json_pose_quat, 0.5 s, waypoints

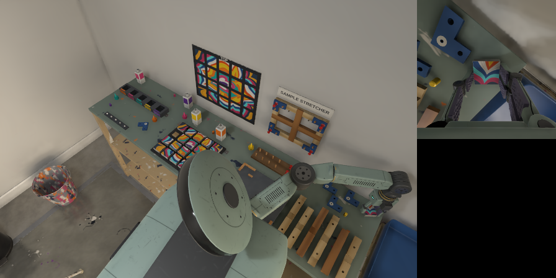R 703 -470 22, 0 0 -100, 47 -88 0, 49. Base. Camera -84 -145 1162, 52 36 -77, 53 -85 -4
{"arm": {"position": [0.703, -0.470, 0.022], "rotation": [0.000, -0.970, -0.242, 0.002], "gripper": 0.049}, "base": [0.000, 0.000, 0.000]}

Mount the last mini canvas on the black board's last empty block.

{"arm": {"position": [0.660, -0.458, 0.084], "rotation": [-0.001, -0.971, -0.239, 0.000], "gripper": 0.042}}
